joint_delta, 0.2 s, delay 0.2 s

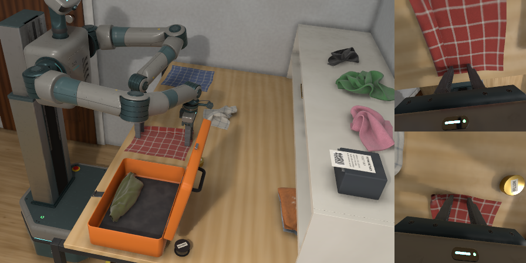R joints 94 17 -103 87 -86 78 -111, 643 -40 15, 0 0 -100, 0 -100 0, 43. L joints 98 8 -107 121 89 -73 112, 410 -42 15, 0 1 -100, 0 -100 -1, 42. Torso joints 590. Base. Camera 884 -1458 1068, -12 81 -57, 98 19 6

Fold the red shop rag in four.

R496499498498497497499500 L496500496499494502500500 B500500500
